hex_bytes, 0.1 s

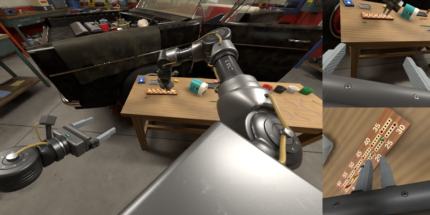R 36 500 660, 7 90 44, 73 26 -63, 15. L -236 355 235, 41 41 81, 90 -4 -44, 110. Camera 564, 0 73 68, 100 0 0

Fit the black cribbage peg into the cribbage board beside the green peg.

7507D57F18836919E8DDE800800800800800800000
